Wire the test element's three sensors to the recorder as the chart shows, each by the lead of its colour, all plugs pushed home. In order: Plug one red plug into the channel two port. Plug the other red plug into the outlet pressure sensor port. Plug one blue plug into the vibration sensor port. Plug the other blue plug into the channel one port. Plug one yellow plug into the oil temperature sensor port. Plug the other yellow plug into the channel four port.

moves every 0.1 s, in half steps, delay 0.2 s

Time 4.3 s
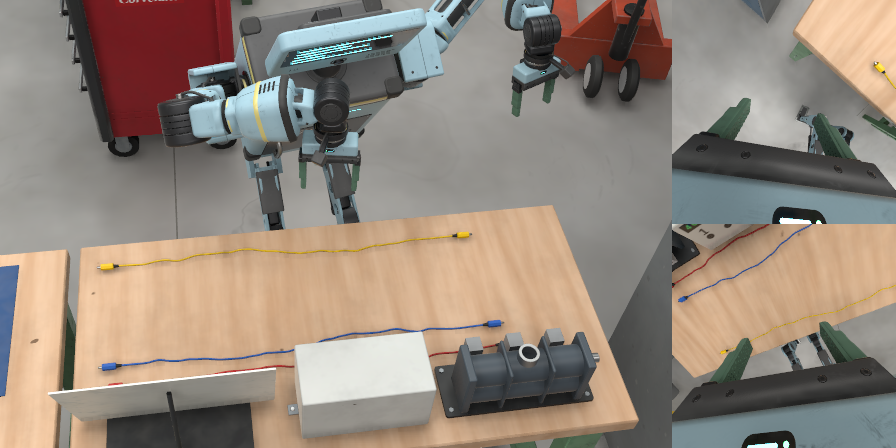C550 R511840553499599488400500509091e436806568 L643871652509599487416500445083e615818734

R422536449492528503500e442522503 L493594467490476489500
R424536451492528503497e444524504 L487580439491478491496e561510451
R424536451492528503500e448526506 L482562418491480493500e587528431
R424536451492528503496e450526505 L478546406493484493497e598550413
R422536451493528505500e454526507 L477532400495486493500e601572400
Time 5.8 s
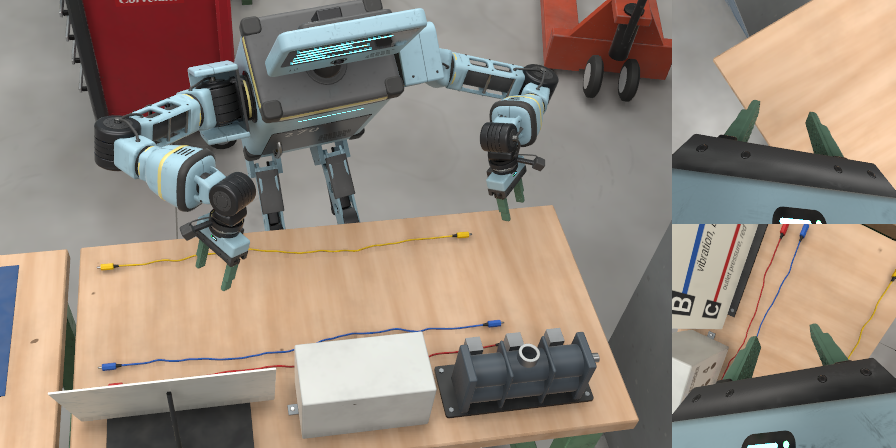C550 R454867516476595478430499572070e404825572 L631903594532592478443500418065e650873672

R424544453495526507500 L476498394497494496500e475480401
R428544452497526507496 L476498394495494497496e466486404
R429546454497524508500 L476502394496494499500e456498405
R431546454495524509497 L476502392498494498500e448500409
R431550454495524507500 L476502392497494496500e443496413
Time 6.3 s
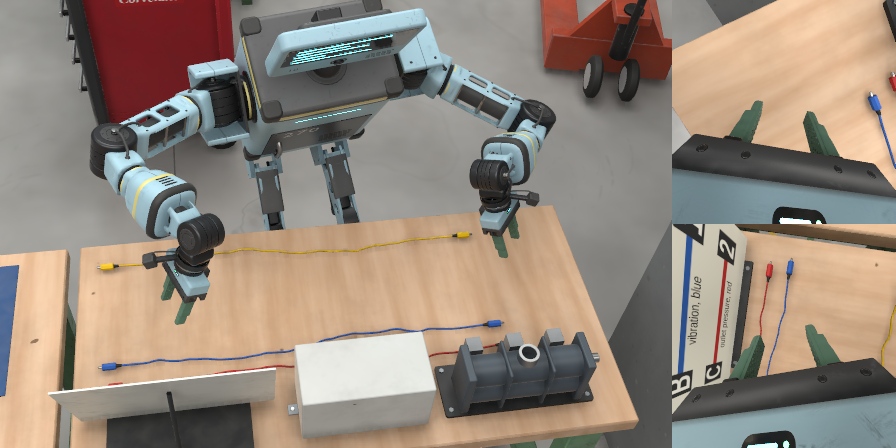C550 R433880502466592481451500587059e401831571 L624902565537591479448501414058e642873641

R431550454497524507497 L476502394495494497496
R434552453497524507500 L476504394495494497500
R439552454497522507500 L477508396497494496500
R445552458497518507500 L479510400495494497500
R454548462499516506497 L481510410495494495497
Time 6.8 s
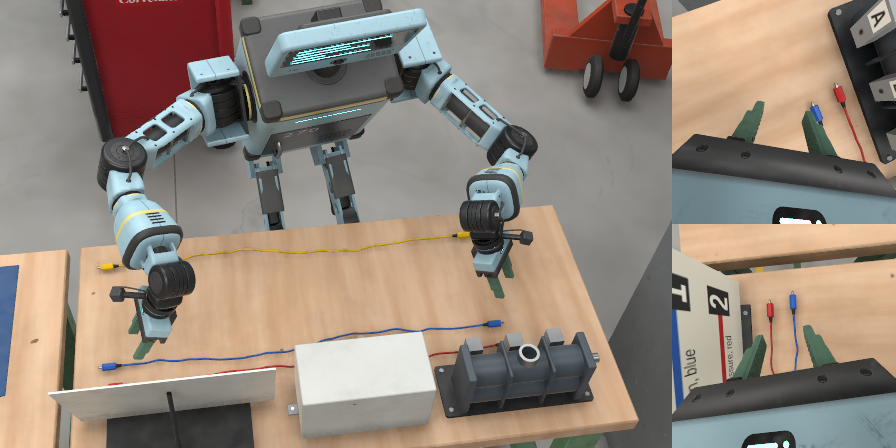C550 R413894488455589488474500597053e408839564 L617902533541589480455501411054e620870612

R468538472499512504500 L486512433495494497500
R483526482498506502500 L492512457498496498500
R495512493 L499508480498498498500
R500502498
hold
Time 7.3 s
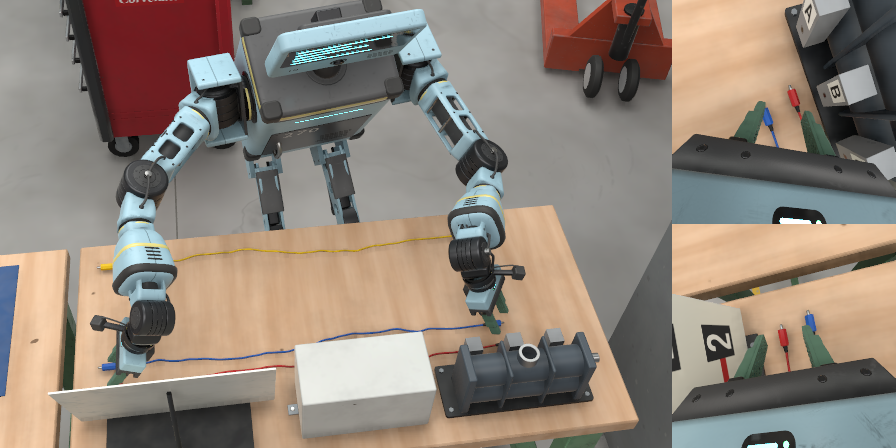C550 R403905480451587493486500599050e416846559 L612904515546587481460501408051e604866600

L502502500
hold
hold
hold
R502506498 L503502493500498500500
R503514495500502500493 L506506487500496500500
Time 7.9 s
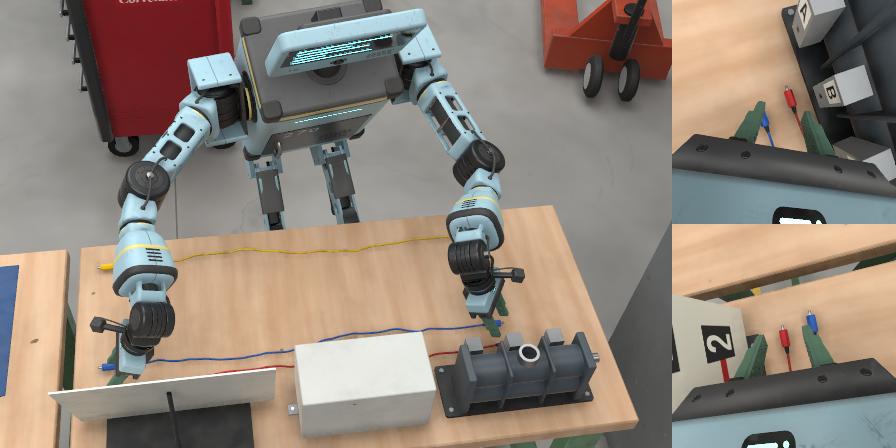C550 R403905480451587493485500599050e416846559 L613904514546587480460500409051e604866601

R505526495 L508522489
R503534495500500500486 L509538493
R502536498 L515544494
R502536498500500500497 L519538491
R502528500 L517528491
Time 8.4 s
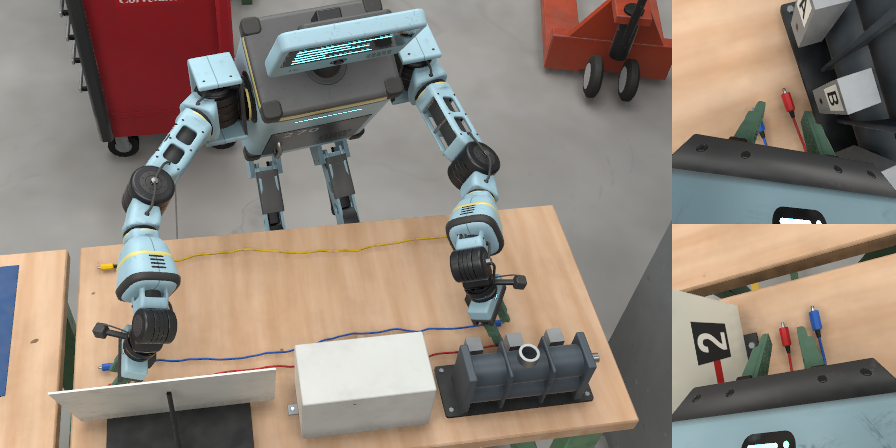C550 R404911479451587493486500599035e419850558 L615910512546587481461500408051e600868599

R502520500 L511520494
L508510497
hold
hold
R498500500500500500468 L500500500498500500460
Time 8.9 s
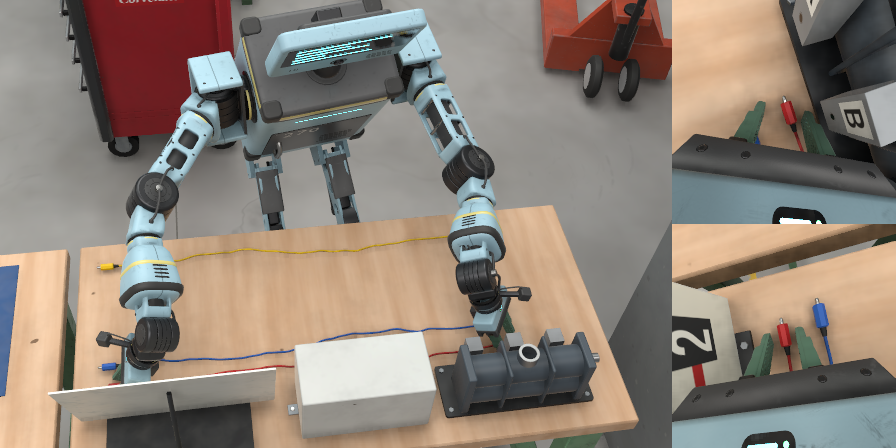C550 R404916479451587493486500599032e420853557 L618916510546587481461500408051e598869598

L500500500500500500460
R500500500 L500500502500500500460
L500500500500500500470
hold
hold
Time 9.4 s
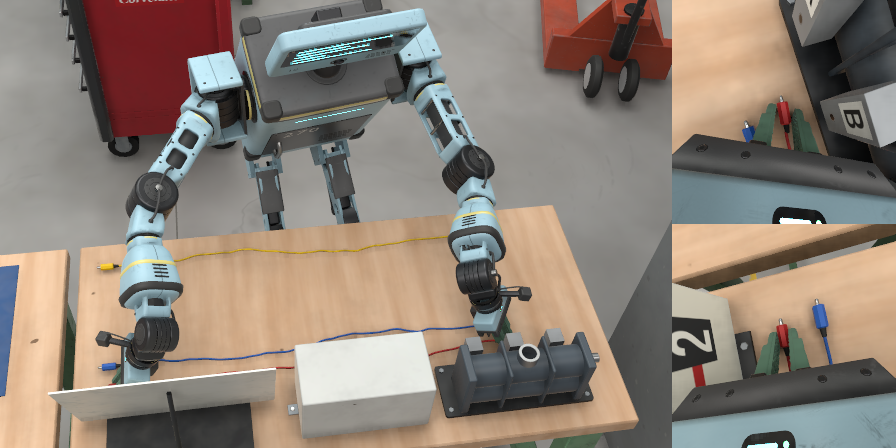C550 R404916479451587493486500599014e420853557 L618916511546587480461500408014e598869598

hold
hold
R504486501500498500500 L502492500
R513468504500494500500 L500482500
R538454511500486500500 L496466503500504500500e517484506
R563450517500478500500 L491458505500510500500e527484508
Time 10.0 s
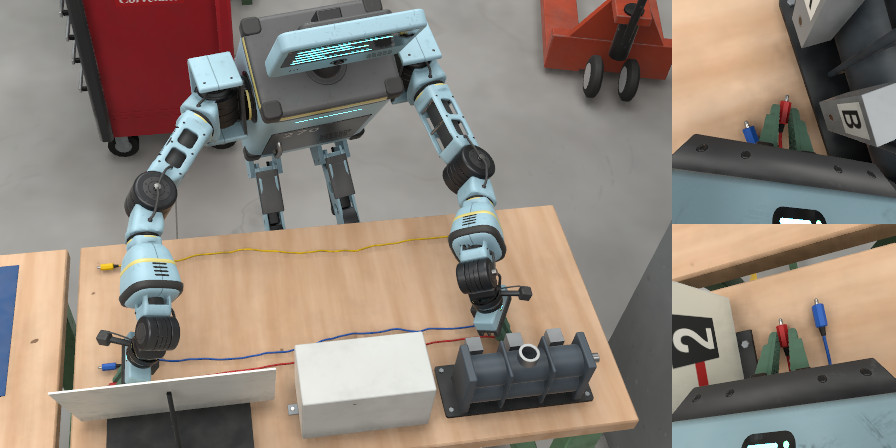C550 R405914479451587492485500599014e419852558 L618915510546587481461500408014e598869598

R582454522500470500500 L485454508500516500500
R593464527500466500500 L481456511500522502500
R599474528500464500500e490466512 L480462513500524502500
R599478528502464500500 L478472513500524500500
R601482528502464500500 L476480514500524500500
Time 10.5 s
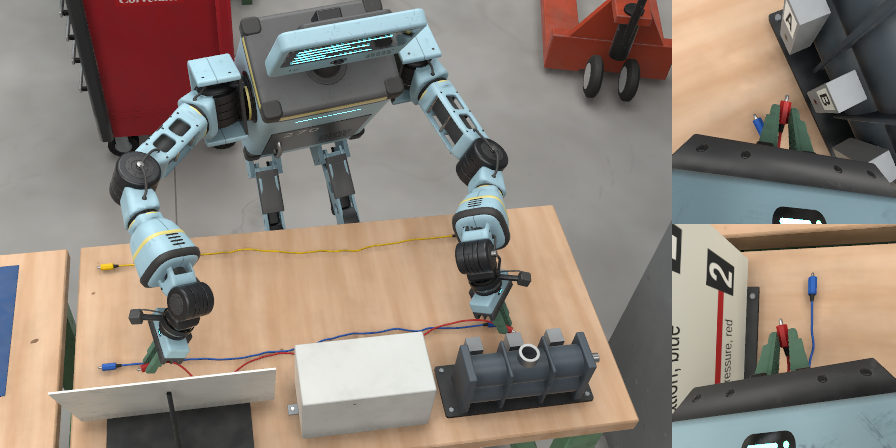C550 R427902486455586478457501590014e412840562 L614902513542587473447500415014e608866602

R599486528500464500500 L478484513500526500500
R599488528500462498500 L478484513500526500500
R601488530500462498500 L478486513500526500500
R601490530500464500500e529480492 L478488513500524500500
R601492530502464500500 L478492513500524502500
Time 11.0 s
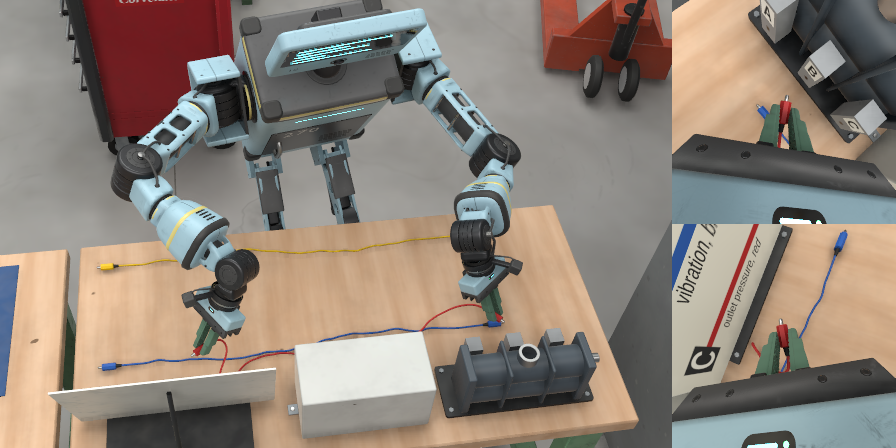C550 R455898494465586464428500569014e414836562 L608898517535587464428500431014e616867607

R603492529502464500500 L476492514500526502500e523498517
R603494527500462500500 L475494512500526500500
R605496527500462500500 L477494511500524500500
R605496527500464498500 L477496509500524500500
R607498525500464500500 L477496507498524500500
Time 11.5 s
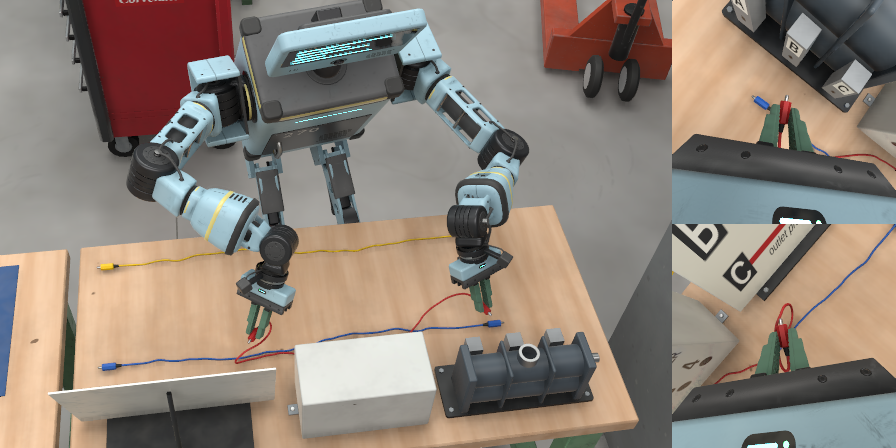C550 R483896503479586454408500540014e425832559 L601896520525587457414500450014e621867611

R608500522500464500500 L477498505498526500500
R610502520500464500500e563494491 L476502502500526500500
R612504516500466498500 L475504498500526500500
R611508510500468498500 L476510489500524500500
R608512504500470500500 L479516479500522502500
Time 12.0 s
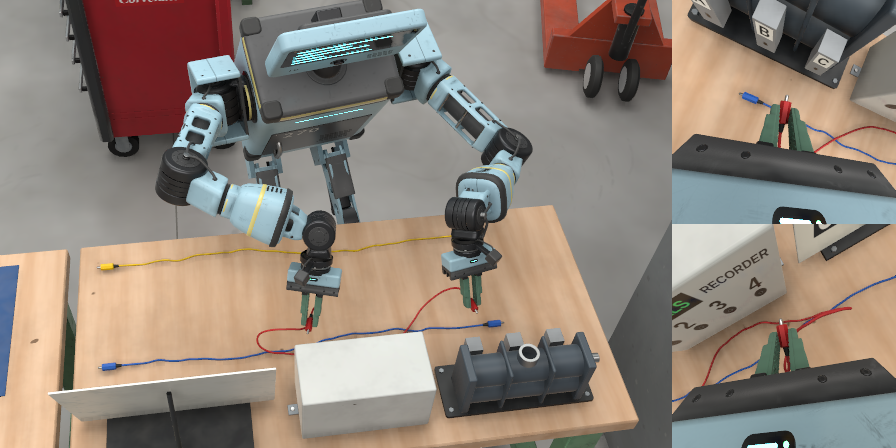C550 R513897509496587450400500508014e442832556 L595896521514587452404500472014e623869613

R600520493500474500500 L483524470500518502500
R586524483500480500500 L491524467500512500500
R562524479500488498500 L496522470
R536518481500494498500 L497514480
R514510488 L499506490
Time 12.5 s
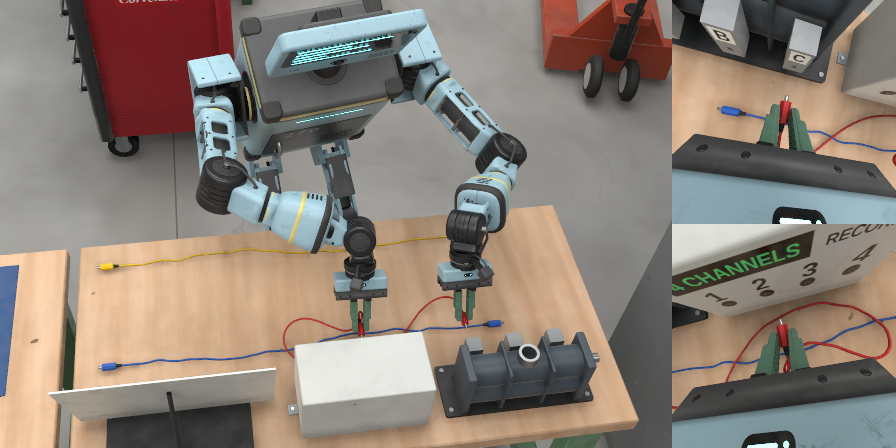C550 R537901508506587451401499487014e459837555 L591901514507587451401500486014e619870611

hold
hold
hold
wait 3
R498500488 L503502490500502500500
R497498476498500500500 L505502477500504500500
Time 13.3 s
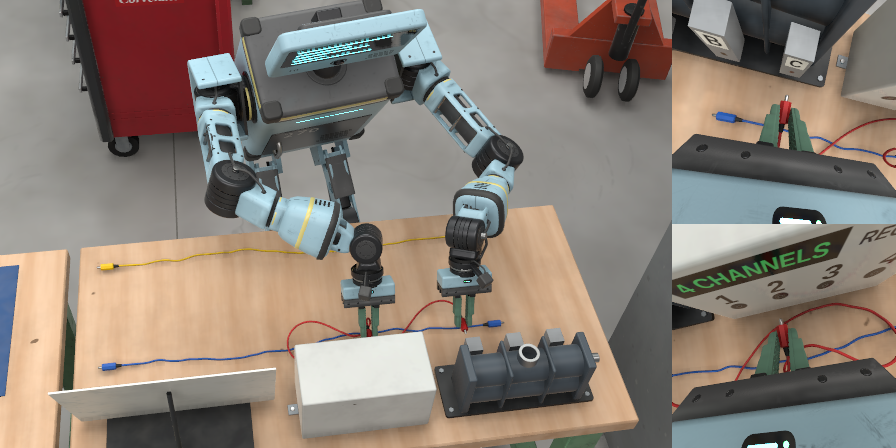C550 R540903506507587451401500486014e463840555 L591902512507587451401500486014e617871609

R496500474 L504502471
R497500476 L504500473500502500500
R499500480 L503500479
R502500484 L501500482
R502500484 L504500483
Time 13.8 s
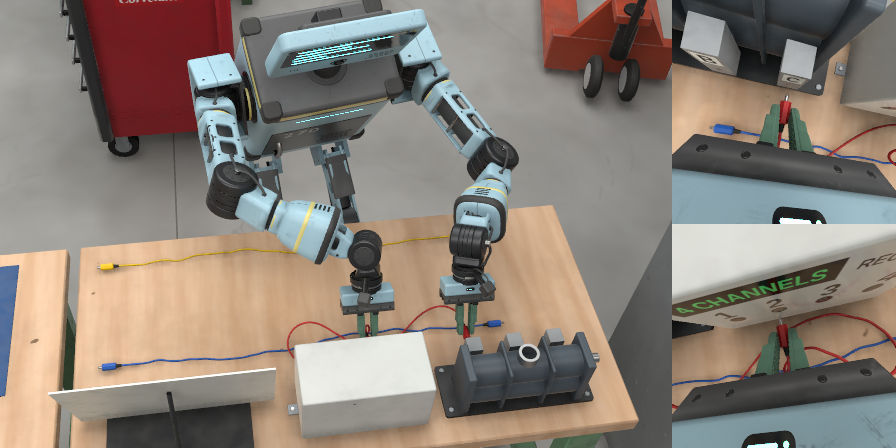C550 R539903500507586450401500486014e464841555 L592903507506587451401500488014e613870606

R502500484 L502498484
R502500484 L502500484
R501500482 L503500481
R501500478 L503500479
R502500475 L503502479
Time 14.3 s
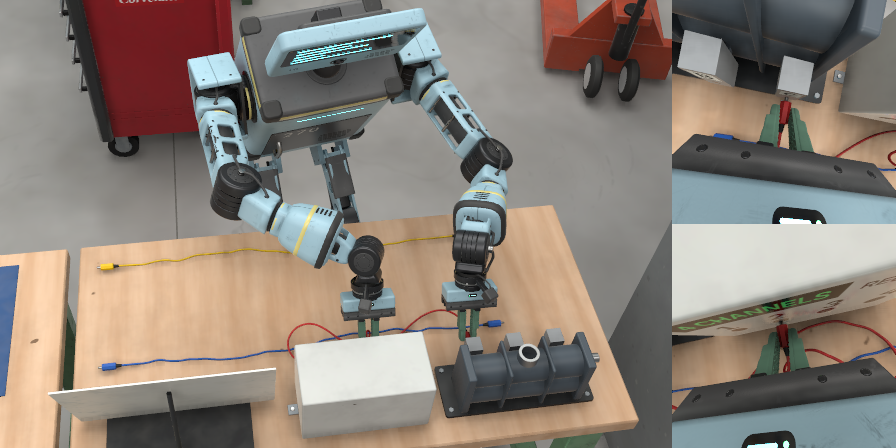C550 R540903497507587451401500486014e466843555 L593903503506588452401500488014e608868603

L503502481
hold
hold
R501500490 L501500492e507494503
R499500494 L500500498
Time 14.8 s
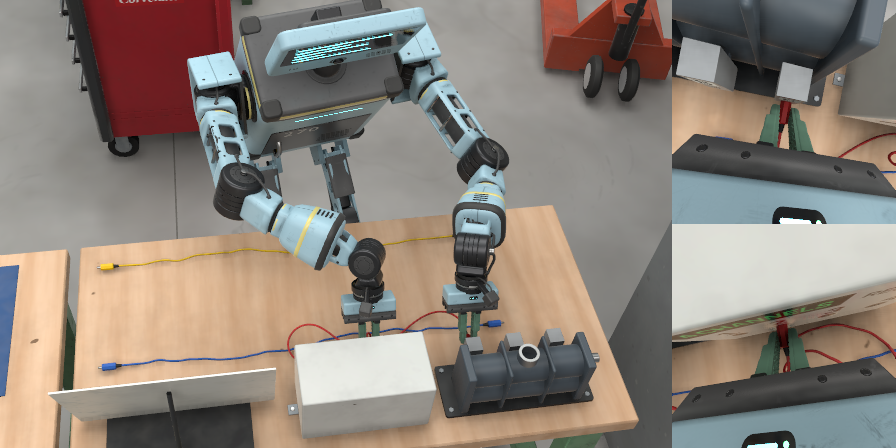C550 R540903496507587451401500486014e467843555 L593903502506588453401500488014e607867602

R500500498 L500500502
R498500502 L499500504
L499500504
hold
hold
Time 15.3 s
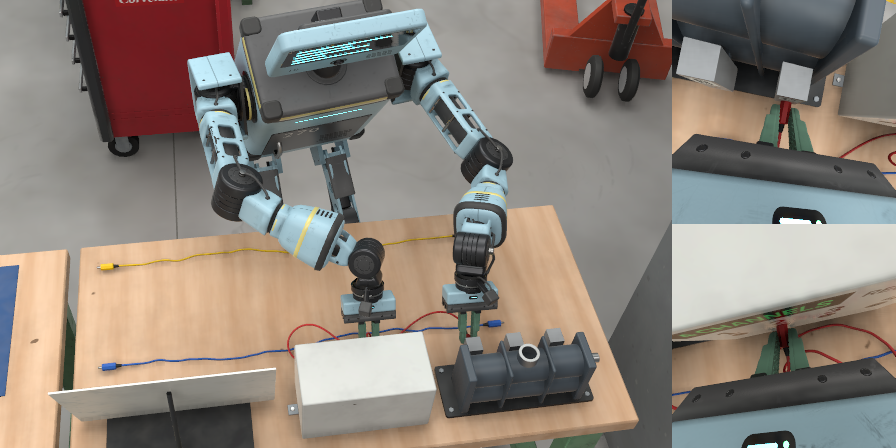C550 R540903496507586450401500486014e466842555 L593903502506587451401500488014e609867603

L500498502500500500500
hold
R498500502500500500500
hold
L500498500
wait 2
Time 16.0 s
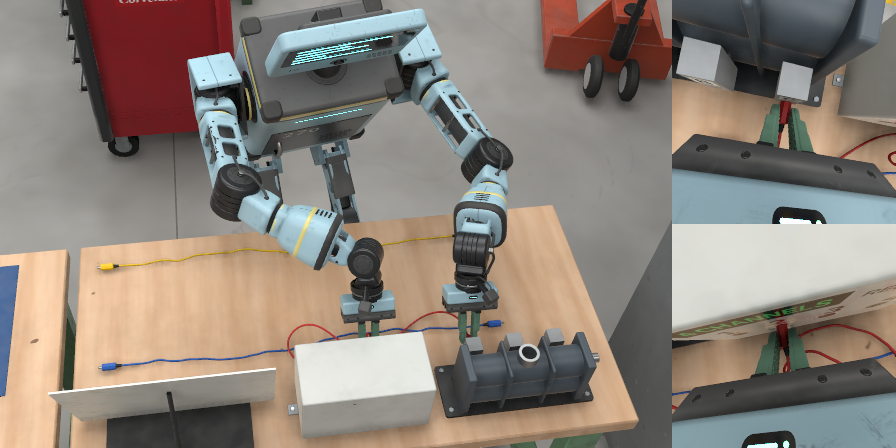C550 R540903496508586449401500485014e466842555 L593903502506587451401500488014e609867603

hold
R498500502500500502526 L500500502500500500526
hold
hold
hold
hold
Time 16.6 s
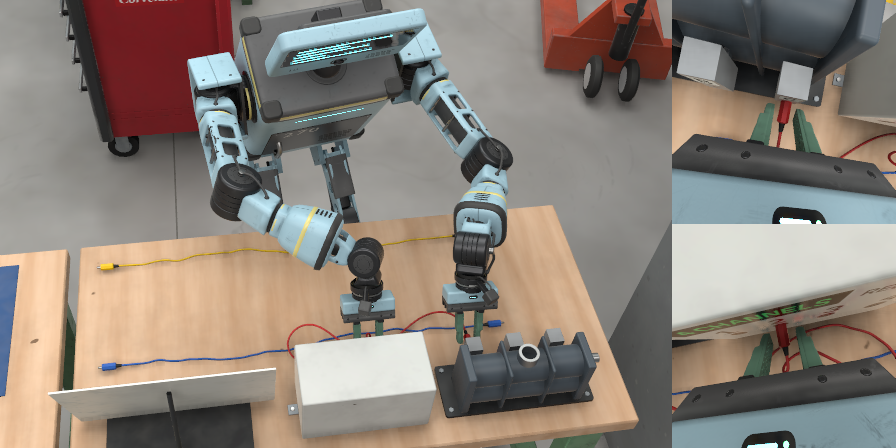C550 R539903496507586449401499485040e466842555 L593903502506587451401500488040e609867603

hold
R501496504 L498498502
R498486512 L498488514
R494472525500502498500 L498476529
R480456543500506498500 L498460545502496500500
R462450556500510500500 L497450559502490500500
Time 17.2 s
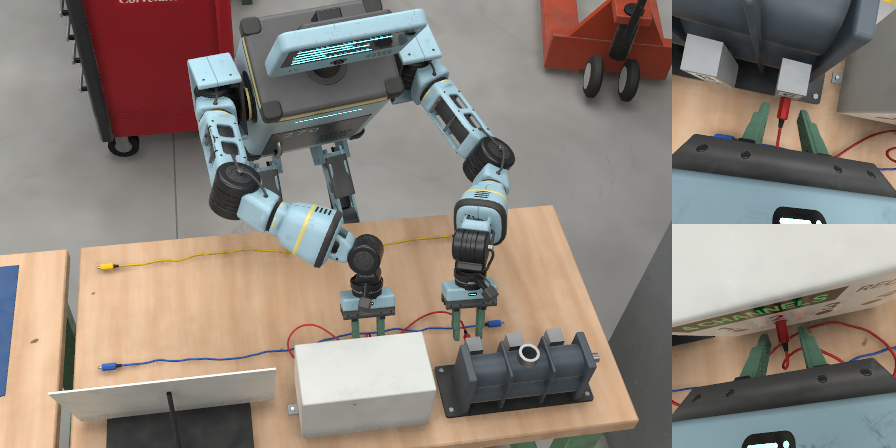C550 R539901498507586450401500485040e465841555 L592901504506587451401500488040e611867604

R442452559502514500500 L499448573500482500500
R426460557502520500503 L503456578500476500503
R411470552500526502500 L508470570502470500500
R401482541500530502500 L512482555502466502500e520490515
R392492524502534500500 L514492538502464502500
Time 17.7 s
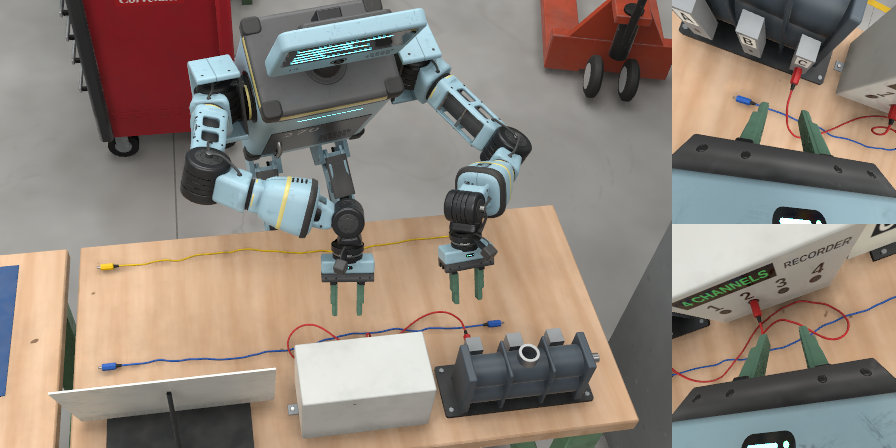C550 R524889512501586449400500499043e451831556 L593889522513587452404500473043e621866612

R388498508502536500500e427486515 L516498524502464500500
R387502498502536502500 L514502514502466500500
R390502494502534502500 L515504508502466500500
R389506490502536500500 L517506506502466500500
R388506484500536500503 L518506501502466500503
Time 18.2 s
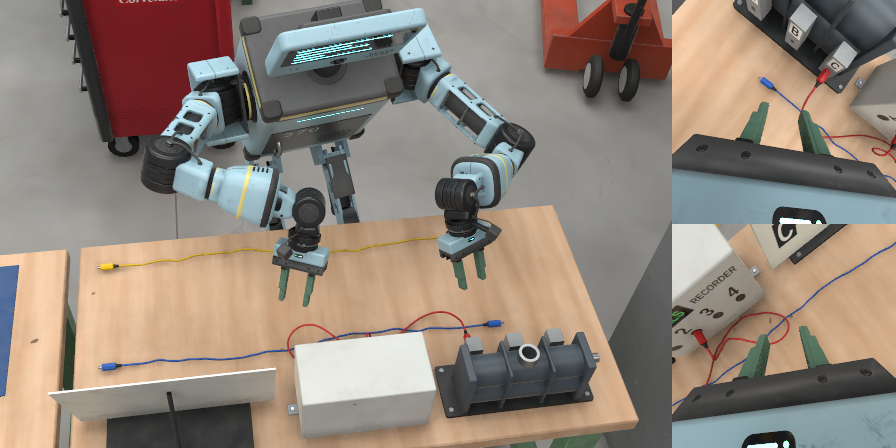C550 R495887516485586452405500530043e430826559 L597887530528587459418499443043e624864613

R390508482500534502500 L518506499502466500500
R394508479500534502500e447508522 L518508497500466500500
R394508477500536500500e453510521 L519508495500466500500
R394508477500536500503e453516521 L519508493500466500500
R392512478500534500500e457516521 L517510493500466498500
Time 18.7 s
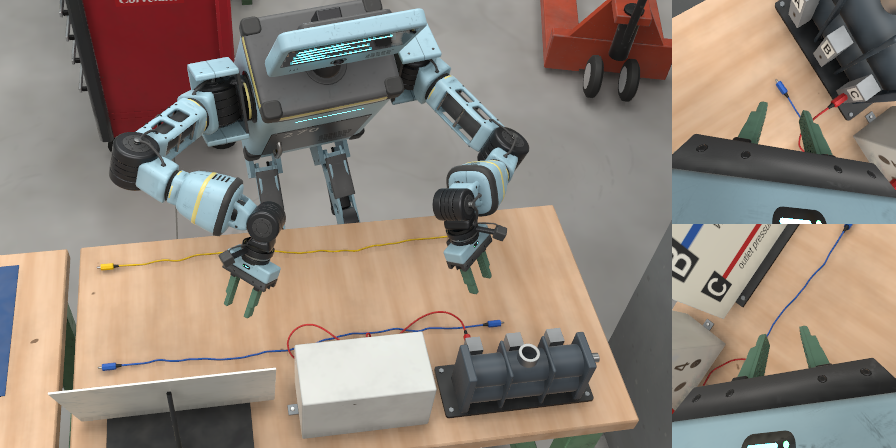C550 R462889510469586460422500562046e410830565 L602889530540587472443500418046e618865609

R394514477500534500500 L517512493502466498500
R395512475500534502500 L519512491502466500500
R397514475502534502500 L517514491500466500503
R399518474500534500503 L517516491500466500500
R397520475500534500500 L517520491500466500500
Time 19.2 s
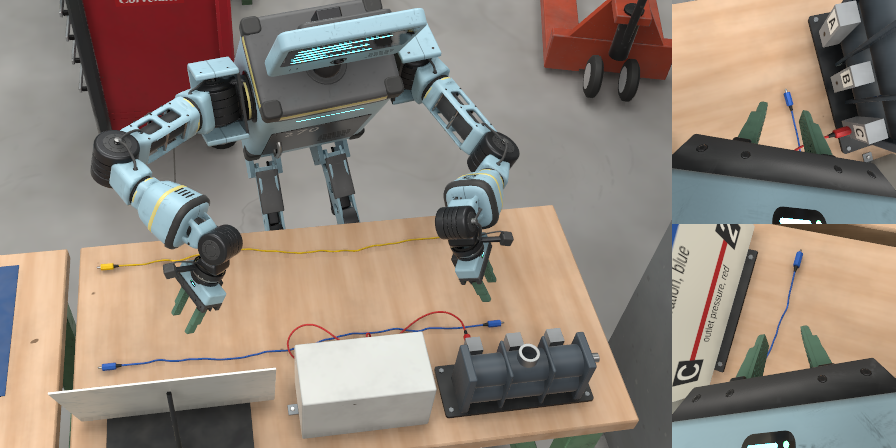C550 R433893503458587473446500584046e400835570 L607892528547587487473500404046e611864604

R399522474500534500500e492510503 L517522491500466500500
R403528474500532500500 L517526489500466500504
R411530473498530500500 L514530488500468500500
R422532475500526500500 L512532488500472500500
R444526480500518502500 L509528491500480498500
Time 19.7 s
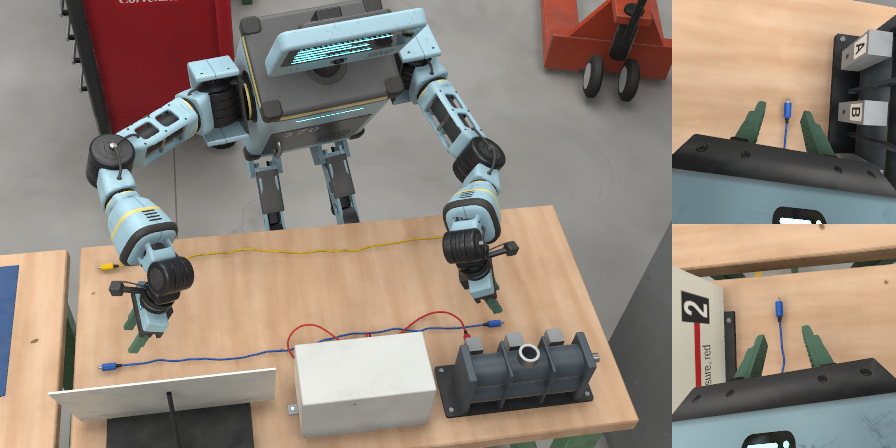C550 R409899496452587486472500596049e398839571 L611898526549587501502500400050e604864600

R465520485498512502500 L507522495500488498500
R485510492 L504512497
hold
R500500500500500500500
hold
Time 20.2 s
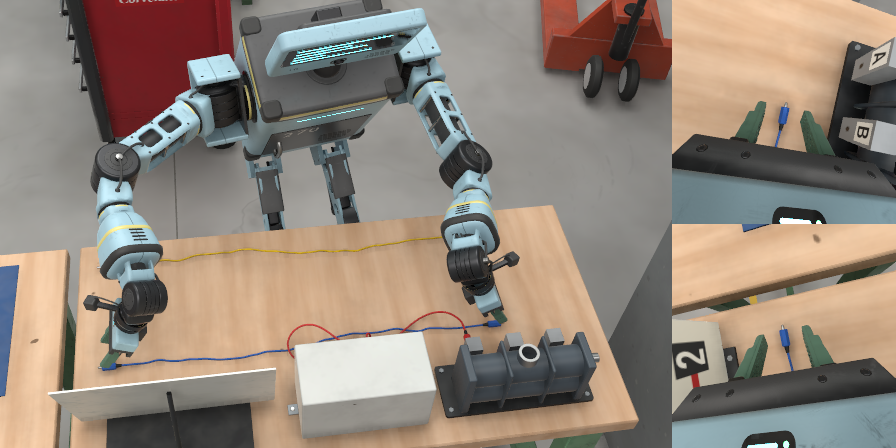C550 R398904492451587492485500599049e400843569 L613903524549587508515500401050e595863597

hold
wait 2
R502506500 L498506498
R504516497500500500494 L495516497500500500494
R503528495 L495528493
R503536495500500500487 L497536492500500500490
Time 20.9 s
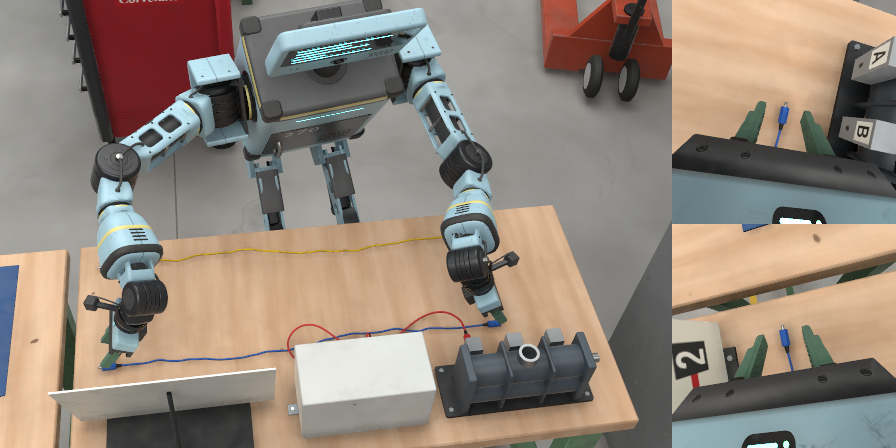C550 R398905492451587492485500599049e401843568 L613904524549587507515500401050e595864596

R502538498 L497538494
R502538498500498500496 L498538498500502500496
R502530500 L498530500
R500520500500500500500 L500520500
R500510500 L500510498
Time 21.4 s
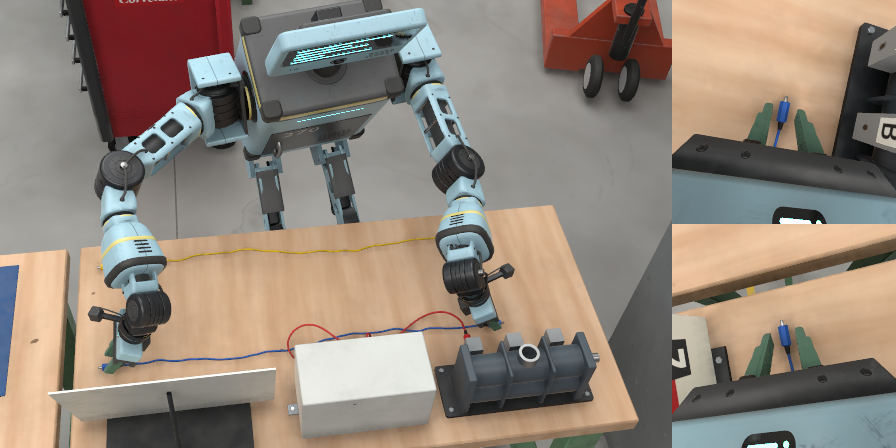C550 R399914491451587492484500599032e402847567 L612913523549587507514500401032e591867596

hold
hold
R500498500500500500468 L500500500500500500468
hold
hold
